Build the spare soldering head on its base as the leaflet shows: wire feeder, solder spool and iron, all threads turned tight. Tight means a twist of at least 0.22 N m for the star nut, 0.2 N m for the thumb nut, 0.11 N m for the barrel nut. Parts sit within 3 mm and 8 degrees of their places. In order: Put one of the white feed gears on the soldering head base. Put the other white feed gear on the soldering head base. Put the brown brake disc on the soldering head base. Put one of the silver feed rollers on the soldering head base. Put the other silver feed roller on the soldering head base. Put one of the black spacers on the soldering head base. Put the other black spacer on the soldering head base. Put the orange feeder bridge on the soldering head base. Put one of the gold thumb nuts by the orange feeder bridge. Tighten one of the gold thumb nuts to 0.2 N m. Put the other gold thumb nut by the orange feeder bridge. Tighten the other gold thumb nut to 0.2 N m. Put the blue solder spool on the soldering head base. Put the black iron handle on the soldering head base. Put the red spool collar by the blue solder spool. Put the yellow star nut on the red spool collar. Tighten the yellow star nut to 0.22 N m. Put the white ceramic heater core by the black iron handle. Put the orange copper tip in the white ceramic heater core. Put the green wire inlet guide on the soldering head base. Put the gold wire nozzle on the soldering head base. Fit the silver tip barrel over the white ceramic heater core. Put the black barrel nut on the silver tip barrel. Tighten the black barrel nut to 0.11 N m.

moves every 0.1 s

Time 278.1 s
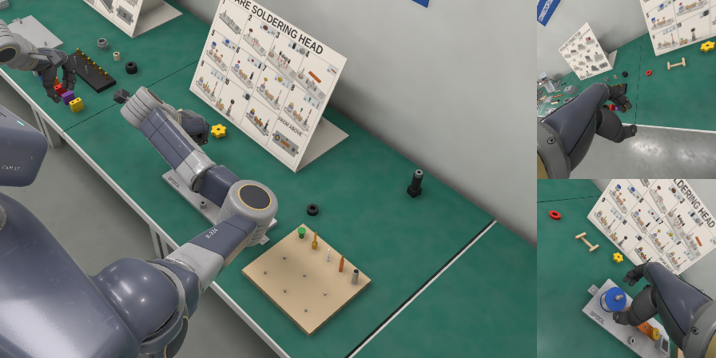C548 R452749498498600500560501580063t515508624i523586626m506585625r490541562l478540556e491712419 L382726520500600500470500404032t515477625i523430625m507430626r490460566l479461560e308676451

R500495499
Rr500500502
Rr500500502l501500502
R503499497t500505500i500497500m500496500r500500503l501500502
R513498491t500512500i500489500m500488500
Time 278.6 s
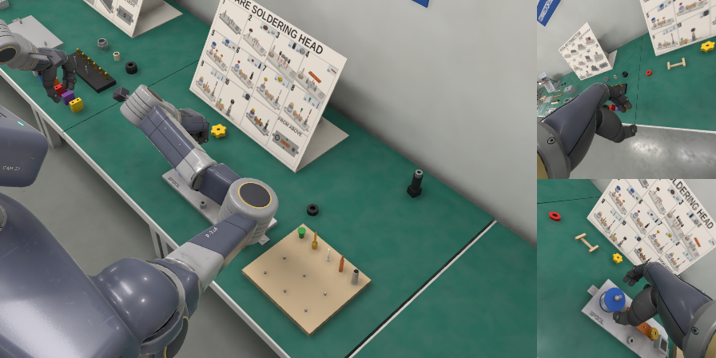C548 R453749498498600500560501580061t515509624i523585626m506584625r490541565l479539559e491711419 L382726520500600500470500404032t515477625i523430625m507430626r490460566l479461560e308676451

R525497484500501500500t500512500m500488500
R540495475t500511500i500489500m500488500e532504477 L501499498
R551494469500502499500t500503500m500495500e540503468
R555495466t500502500i500495500m500497500e539505463
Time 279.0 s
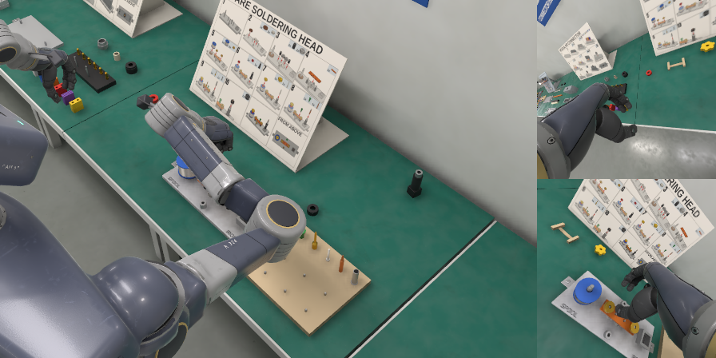C548 R469747489499600501561500579035t515521624i524572626m506570626r490541566l479539559e505713409 L382726520500600500470500404032t515477625i523430625m507430626r490460566l479461560e308676451

R555495465500501500500t500503500e535508459
R555494466500502500500t500503499i500497499m500497499e532505456
R555494466t501509499i500495499m500495499r500500498l500500498e528503455
R555494466499501499500t500501500i500499500m501500500r500499500l500499500e523503455
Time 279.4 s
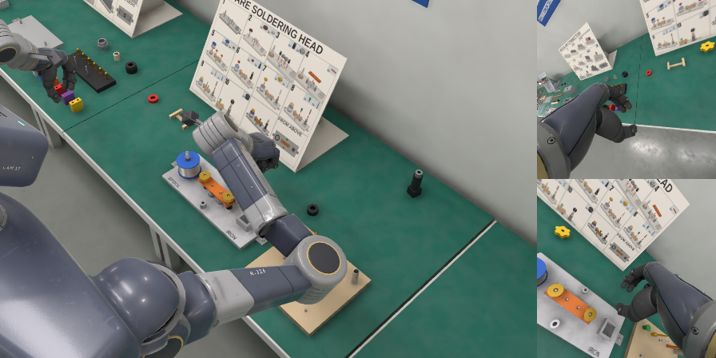C548 R494745474499600501563500578028t515525624i523568625m506568625r490541566l479539559e520715389 L382726520500600500470500404032t515477625i523430625m507430626r490460566l479461560e308676451

R552495468499502500500i500501500m500502500e518504456
R542496474r500500501l500500501e512502465
R529497481m500501500e507501476
R515497490500500499500
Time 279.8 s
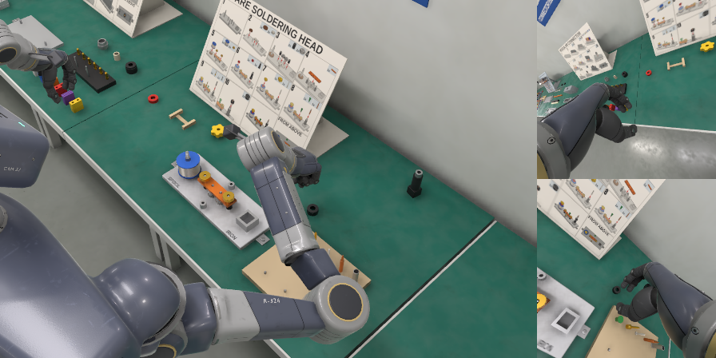C548 R513743463499600500564500576030t515524624i523569625m506569625r490540566l478539559e526717373 L382726520500600500470500404032t515477625i523430625m507430626r490460566l479461560e308676451

hold
hold
hold
R500500499
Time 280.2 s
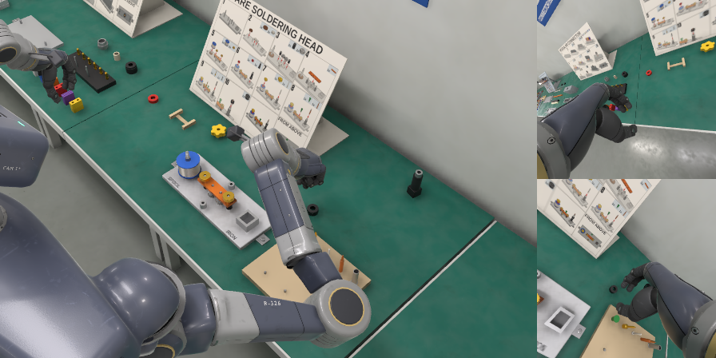C548 R514743462500600500564500577030t515524624i523569625m507569625r490540566l478539559e527717372 L382726520500600500470500404032t515477625i523430625m507430626r490460566l479461560e308676451

hold
R500500499
hold
R500500499
hold
R500500499
hold
Le501505503
Le500514505
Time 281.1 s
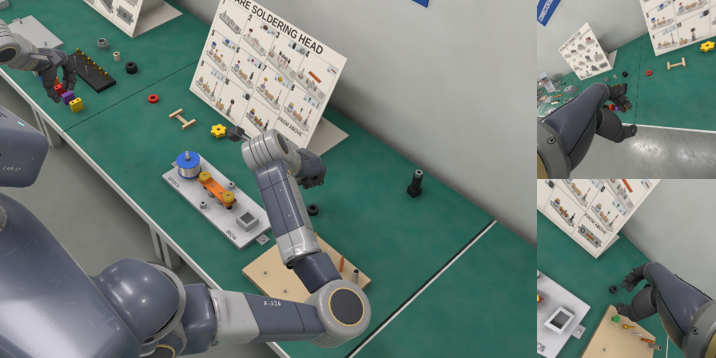C548 R514743462500600500564500576030t515524624i523569625m507569625r490540566l478539559e527717372 L382726520500600500470500404032t515477625i523430625m507430626r490460566l479461560e307677451

Le500522507
Le500520506
hold
hold
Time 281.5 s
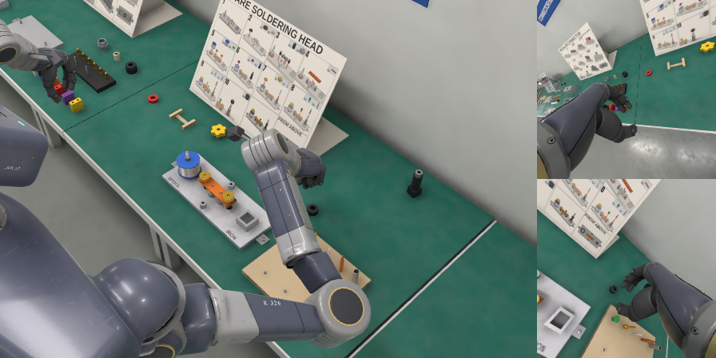C548 R514743462500600500564500576030t515524624i523569625m507569625r490540566l478539559e527717372 L382726520500600500470500404032t515477625i523430625m507430626r490460566l479461560e307684453

hold
B504502500
B516505500
B529510501
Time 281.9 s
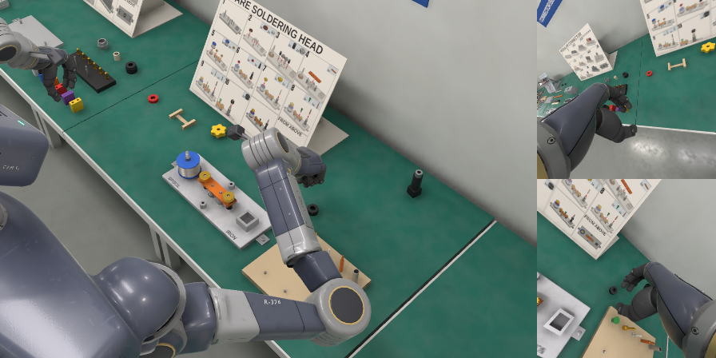C548 R515743464500600501564499576030t515524624i523569625m507569625r490540566l478539559e527717375 L382725521500600500470500404032t515477625i523430625m507430626r490460566l479461560e308684456

B537513501
B538513501
B531510501
B517506500
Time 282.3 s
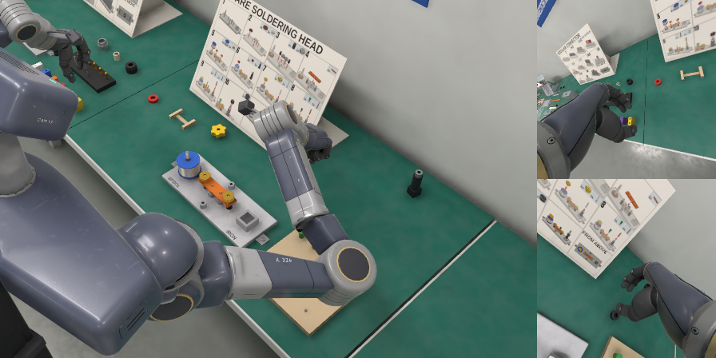C548 R519744483500600499564501577030t515524624i524569625m507569625r490540566l478539559e531717392 L386727541500600499471499404032t515477625i523430625m507430626r490460566l479461560e312684472

hold
hold
hold
hold
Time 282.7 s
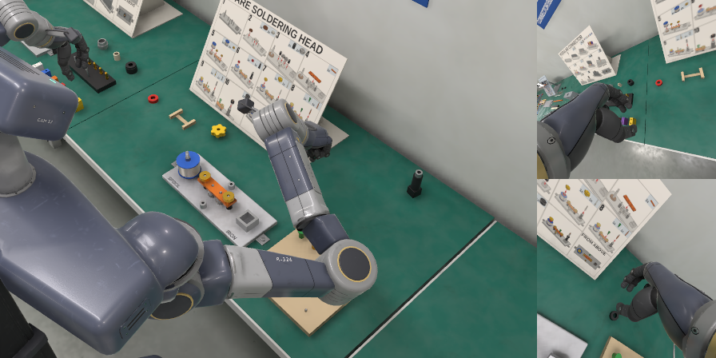C548 R519743481500600501564499577030t515524624i524569625m507569625r490540566l478539559e531717392 L386725539500600500471500404032t515477625i523430625m507430626r490460566l479461560e311684472

hold
hold
hold
hold
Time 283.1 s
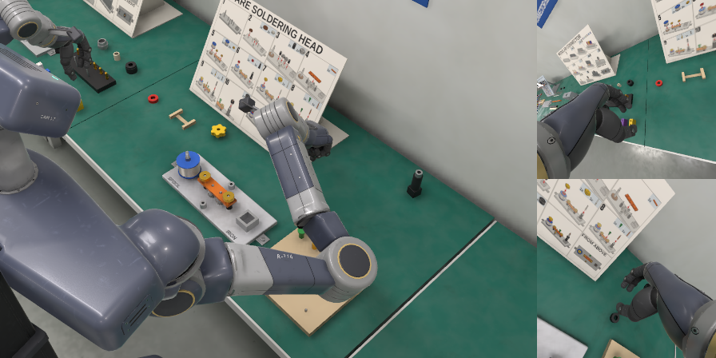C548 R519744483500600500564500577030t515524624i524569625m507569625r490540566l478539559e531717393 L386726540500600500471500404032t515477625i523430625m507430626r490460566l479461560e312684473

hold
hold
R513501500500501500500
R528501500500503500500
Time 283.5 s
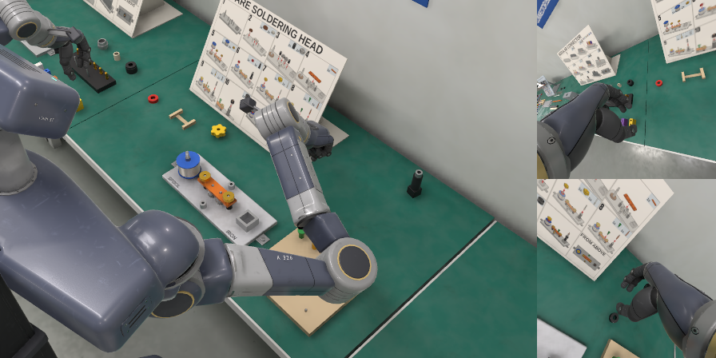C548 R521744483500600500565500576030t515524624i524569625m507569625r490540566l478539559e531717392 L386726540500600500471500404032t515477625i523430625m507430626r490460566l479461560e312684473

R544501500500504500500
R555501501500505500500e503496492
R560502501501506500500e503493495
R561502501501505500500e502494500
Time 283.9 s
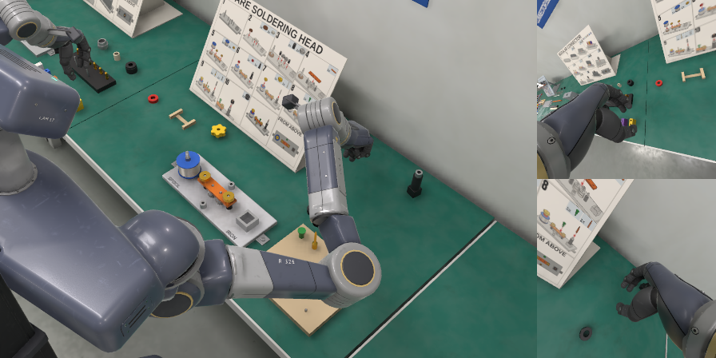C548 R544744484500600500570500571030t515524624i524569625m507569625r490540566l478539559e533715389 L386726540500600500471500404032t515477625i523430625m507430626r490460566l479461560e312684473

R562502501500505500500e501494504
R561502501501506499500e501491509
R557503501501506499500e500490512
R552504501501505499500
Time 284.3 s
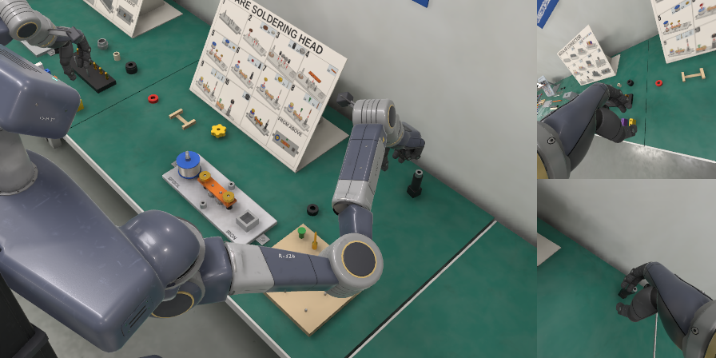C548 R571746485499600500576501565030t515524624i524569625m507569625r490540566l478539559e533711393 L386726540500600500471500404032t515477625i523430625m507430626r490460566l479461560e312684473

R540507501500504499500
R527508500500503499500
R513505500
hold
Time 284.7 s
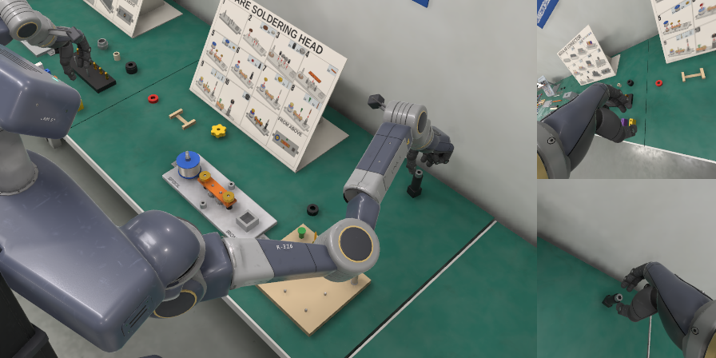C548 R584749486499600500579501562030t515524624i524569625m507569625r490540566l478539559e532710398 L386726540500600500471500404032t515477625i523430625m507430626r490460566l479461560e312684473

hold
hold
R500500499
hold
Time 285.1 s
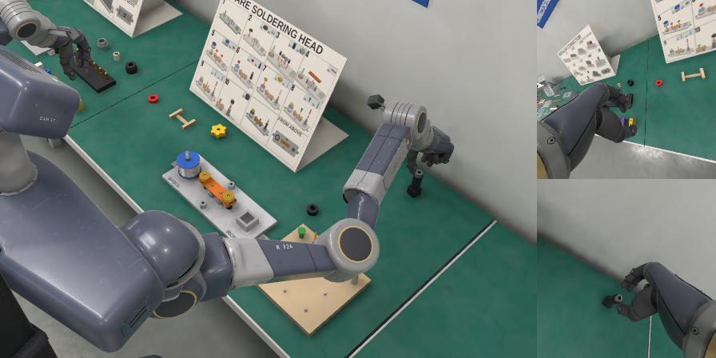C548 R584749486500600500579500562030t515524624i524569625m507569625r490540566l478539559e532710398 L386726540500600500471500404032t515477625i523430625m507430626r490460566l479461560e312684472

R500503499
R500510498
R500516498
R501517498
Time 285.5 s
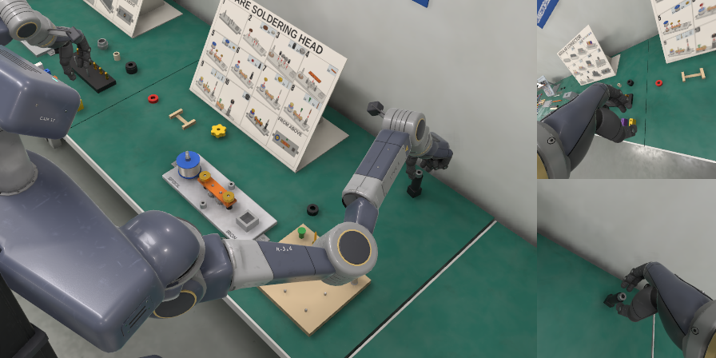C548 R585754485500600500579500562030t515524624i524569625m507569625r490540566l478539559e531712398 L386726540500600500471500404032t515477625i523430625m507430626r490460566l479461560e312684473

R500516498
R499515499
R499511499
R499505499
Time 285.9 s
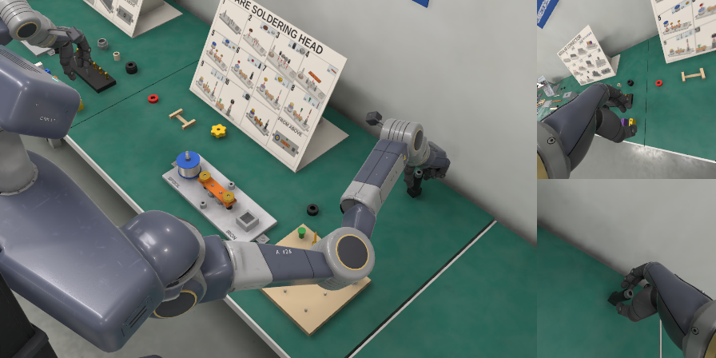C548 R585761485500600500579500562030t515524624i524569625m507569625r490540566l478539559e530715398 L386726540500600500471500404032t515477625i523430625m507430626r490460566l479461560e312684473

R500500499
hold
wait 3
R499498499
hold
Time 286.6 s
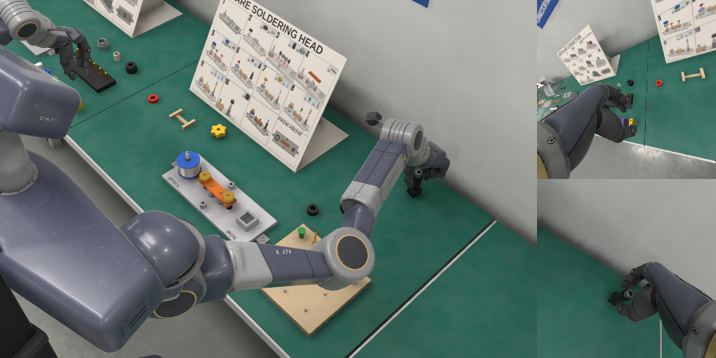C548 R585760485500600500579500562030t515524624i524569625m507569625r490540566l478539559e530715398 L386726540500600500471500404032t515477625i523430625m507430626r490460566l479461560e312684473

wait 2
Rt500505500i500496500m500496500
hold
Rt500505500m500495500
Rt500504500i500496500m500495500
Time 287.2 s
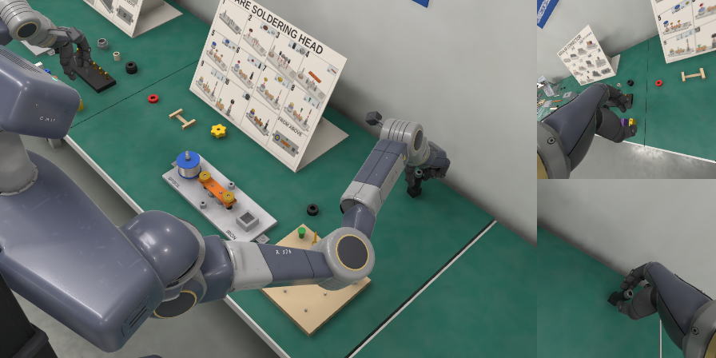C548 R585760485500600500579500562022t515529624i523565625m507565625r490540566l478539559e530715398 L386726540500600500471500404032t515477625i523430625m507430626r490460566l479461560e312684473

Rt500504500i500496500m500495500
Rt500504500i500496500m500495500
Rt500499500i500496500m499500500
Rt500504499i500499500m500498499
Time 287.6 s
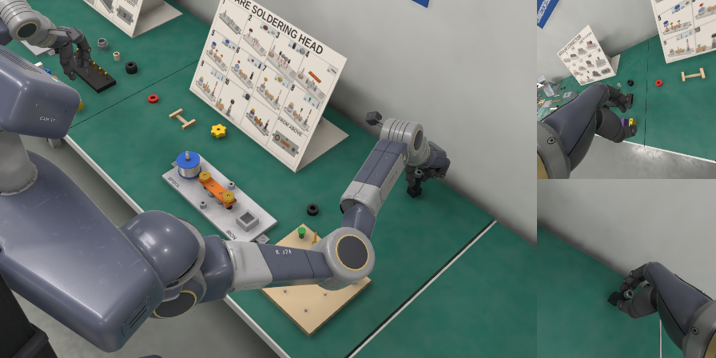C548 R585760485500600500579500562018t515529625i524562625m506562626r490540566l478539559e530715398 L386726540500600500471500404032t515477625i523430625m507430626r490460566l479461560e312684473

Rt501512497i499496499m500495498r500500498l501500498
Rt502519494i499494498m500492497r500500497
Rt501515496i499494498m499493498l501500497
Ri499493498m499492497r500500497
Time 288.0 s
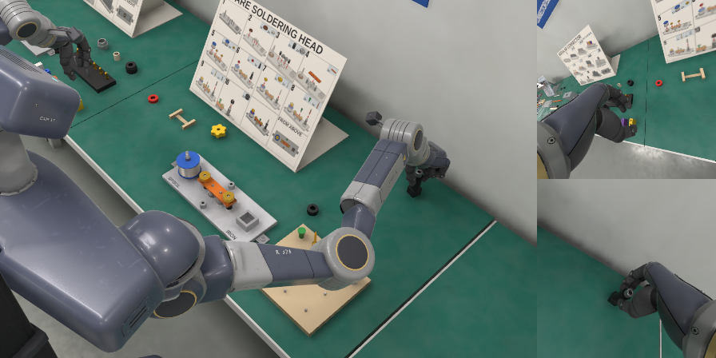C548 R585760485500600500579500562014t515532624i524562625m506561625r490540563l479539557e530715398 L386726540500600500471500404032t515477625i523430625m507430626r490460566l479461560e312684473

Rr500500497l501500498
Rl500500498
Rm500493497r500500497l500500498
R499496499
R499490500r500501497l500501498
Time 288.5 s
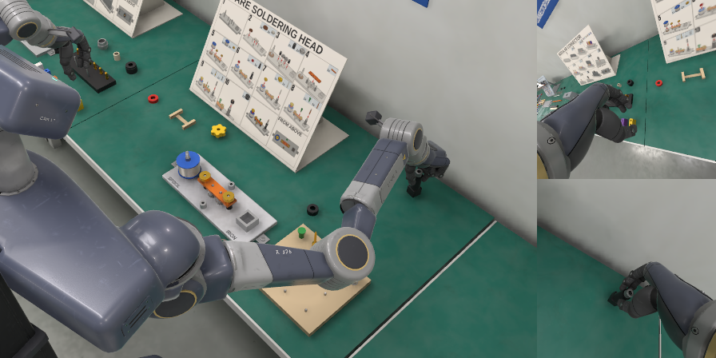C548 R584759485500600500579500562014t515532624i524562625m506561625r490540560l479539554e530715398 L386726540500600500471500404032t515477625i523430625m507430626r490460566l479461560e312684473

R494483500501499500500e503492497
R485479499500497500500
R476477499500495500500t501515495r500501498l500501498
R466476500500494500500
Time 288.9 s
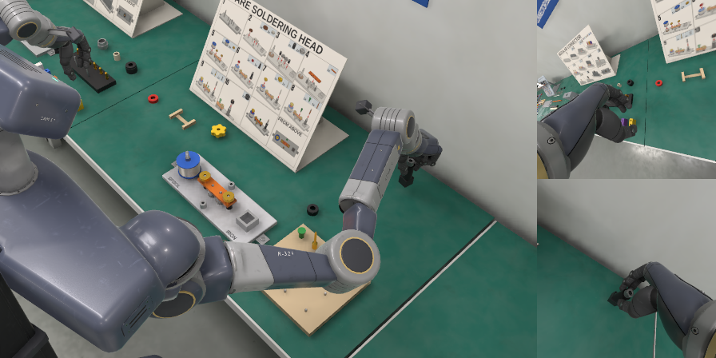C548 R576750486500600500575500566014t515532624i524562625m506561625r490541557l478541552e532713394 L386726540500600500471500404032t515477625i523430625m507430626r490460566l479461560e312684472

R458475500500492500500t501516495i499492497m500492497
R451474500500491500500t501518494i498491497m500491496r499501499l500501499e503496492
R448474501500490500500t502520493i498490496m500490496e503493495
R448474501500490501500r499502499e502493499
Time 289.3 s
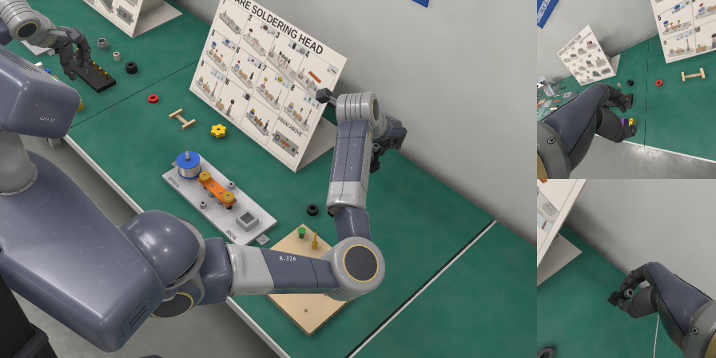C548 R555739486501600501565499576014t515532624i523561625m506561625r490542556l478542551e534711390 L386726540500600500471500404032t515477625i523430625m507430626r490460566l479461560e312684473

R455478500499492501500e501493503
R467483500499494501500r500501500
R480489500500496501500
Ri498489496m499493497
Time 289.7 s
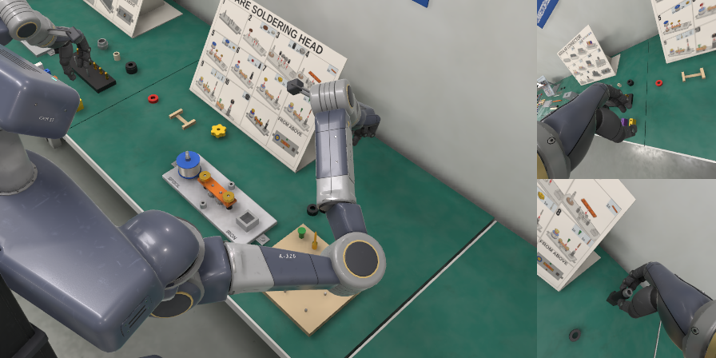C548 R542732486500600500559499581013t515533624i524562625m506559625r490543556l478542551e534709391 L386726540500600500471500404032t515477625i523430625m507430626r490460566l479461560e312684473

hold
hold
R499499499t501513496i499491498m500496498
R499499499 B499501499
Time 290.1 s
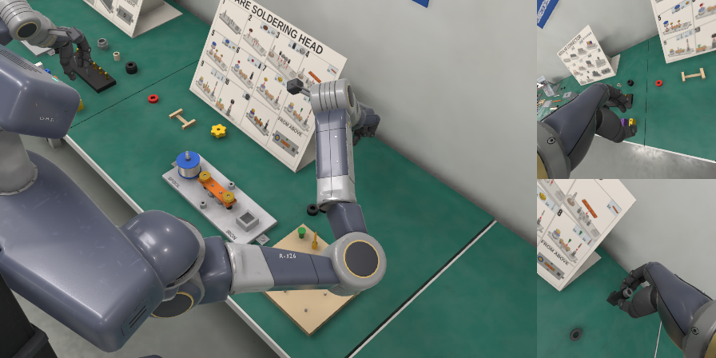C548 R542733486500600500559500581013t515533624i524563625m506559625r490543556l478542551e534709391 L386726540500600500471500404032t515477625i523430625m507430626r490460566l479461560e312684473

B495507491
Rt502513496 B486518477
B477530463
B470538453
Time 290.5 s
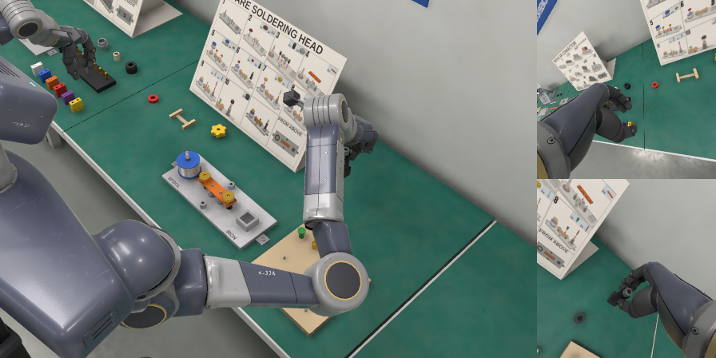C548 R539733473499600500566500575014t515533624i524563626m506559625r490543556l478542551e525709381 L388726540499600500463500407032t515477625i523430625m507430626r490460566l479461560e308684478

B468542449
B469541450
B473536455
B480526466
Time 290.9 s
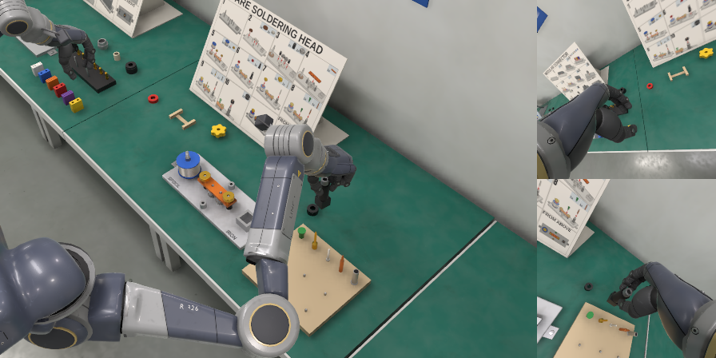C548 R527732452500600500576500565014t515533624i524563626m506559625r490543556l478542551e500709363 L388726540500600500449500414032t515477625i523430625m507430626r490460566l479461560e301684491

B489514482
hold
hold
hold
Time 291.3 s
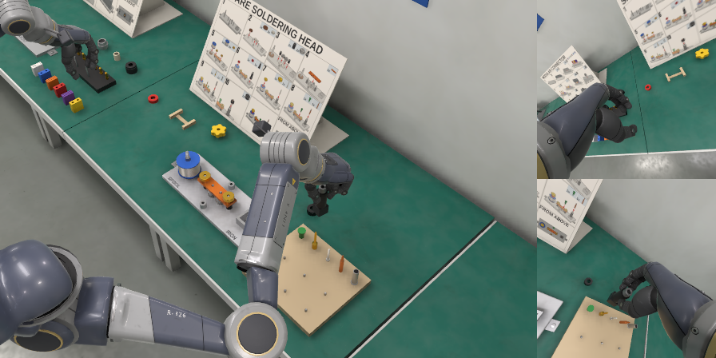C548 R527733449500600500577500563014t515533624i524563626m506559625r490543556l478542551e495709359 L389726540499600500448500415032t515477625i523430625m507430626r490460566l479461560e300684494

hold
hold
hold
hold
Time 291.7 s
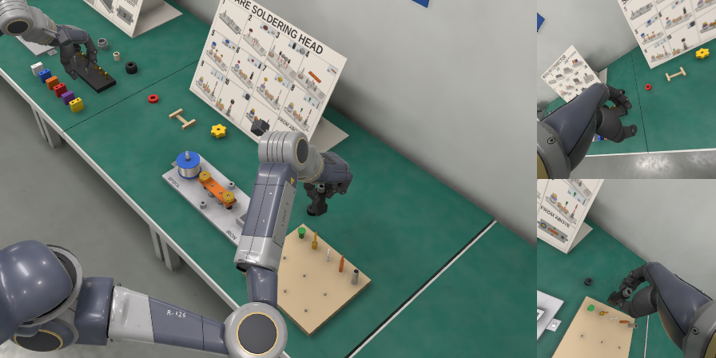C548 R526732449500600500577500564014t515533624i524563626m506559625r490543556l478542551e495709359 L388726540500600500448500415032t515477625i523430625m507430626r490460566l479461560e300684493

Ri498490496
hold
hold
R489503502500498500500
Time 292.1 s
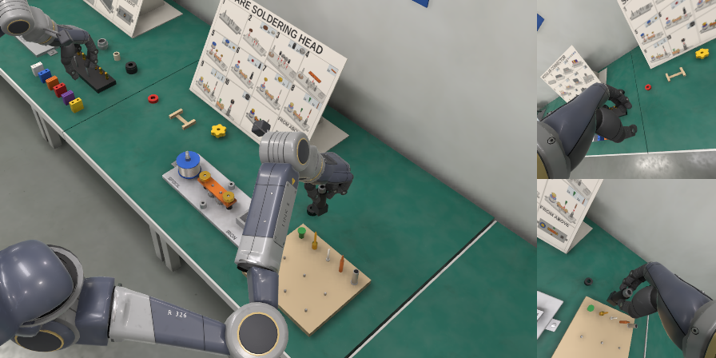C548 R526733449500600500577500564013t515532624i524562625m506559625r490543556l478542551e495709359 L389726540500600500448500415032t515477625i523430625m507430626r490460566l479461560e300684493

R477507505500496500500t503514496m500497499
R465512508500493500500
R456515511500491500500
R452518512500490500500e497511505
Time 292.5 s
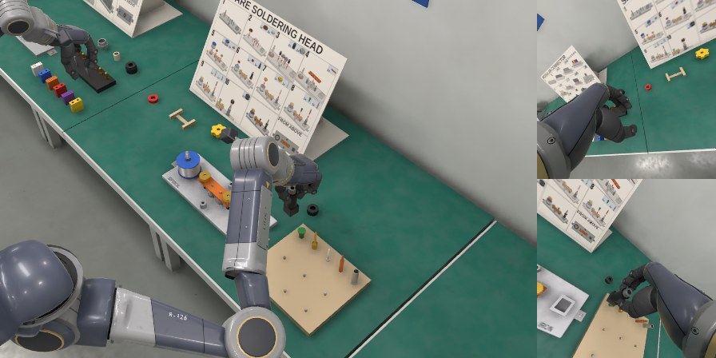C548 R509739454500600500569500572014t515532624i524562625m506559625r490543556l478542551e494714360 L389726540500600500448500415032t515477625i523430625m507430626r490460566l479461560e300684493

R451518513500490500500e497510507
R453518512500491500500m500496499e496512511
R458518510500492501500e496512510
R469517507500494501500e496510507
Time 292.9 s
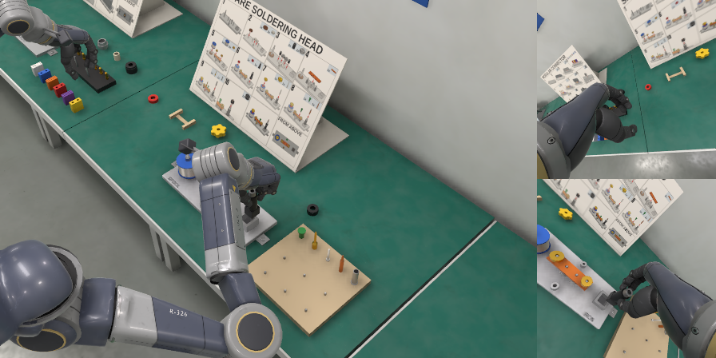C548 R490747459500600500559500581014t515532624i524562625m506559625r490543556l478542551e492719363 L389726540500600500448500415032t515477625i523430625m507430626r490460566l479461560e300684493

R480515505500496500500e497508505
R490509501500498500500
hold
Rm500497498
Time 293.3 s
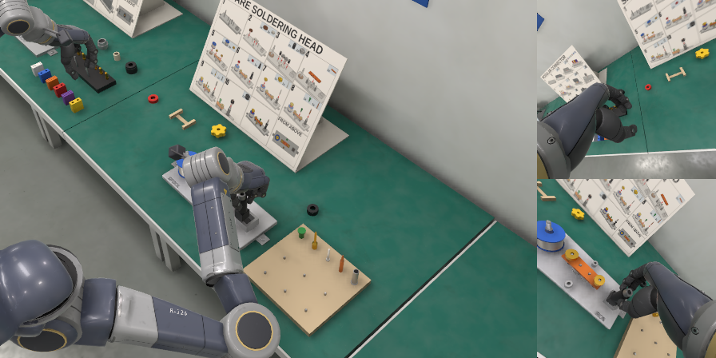C548 R486751460500600500557500582014t515532624i524562625m506559625r490543556l478542551e491721365 L389726540500600500448500415032t515477625i523430625m507430626r490460566l479461560e300684493

hold
hold
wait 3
R501500499
hold
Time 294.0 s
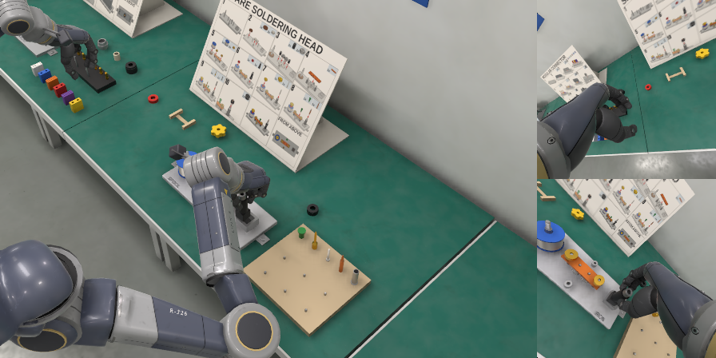C548 R486751460500600500557500582014t515532624i524562625m506559625r490543556l478542551e491721364 L389726540500600500448500415032t515477625i523430625m507430626r490460566l479461560e300684493

hold
R499499499
R500499498
R503499498501501500500
R505499498501502501500
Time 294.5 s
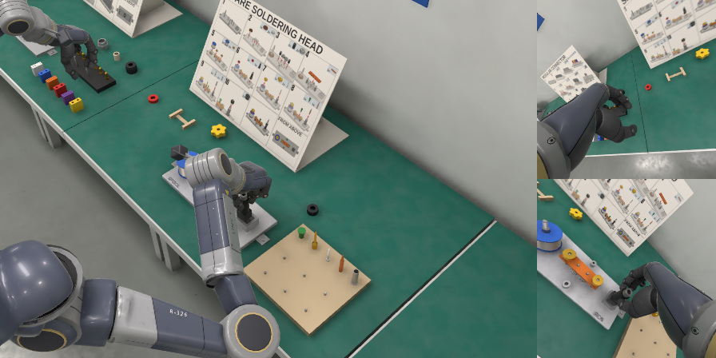C548 R487751460500600501558500582014t515532624i524562625m506559625r490543556l478542551e491722364 L389726540500600500448500415032t515477625i523430625m507430626r490460566l479461560e300684493

R505499498501502501500
R503500498
R501501499500501500500
R500502499
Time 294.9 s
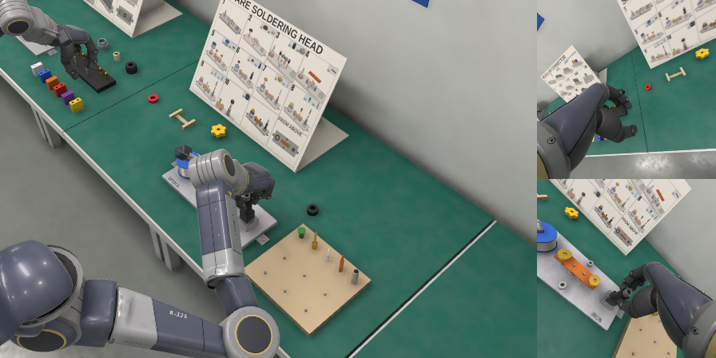C548 R489751459499600501559500581014t515532624i524562625m506559625r490543556l478542551e491722363 L389726540500600500448500415032t515477625i523430625m507430626r490460566l479461560e300684493

R500503499
R500504499
R500504498
R500504498
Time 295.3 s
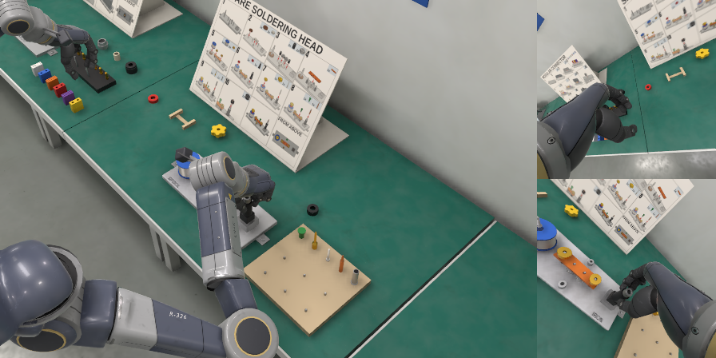C548 R489753459499600501559500581014t516532624i524563625m506559625r490543556l478542551e491723363 L389726540500600500448500415032t515477625i523430625m507430626r490460566l479461560e300684493

R499505499
R499504499t501513496i498489497m500498500
R500504499
R500504499
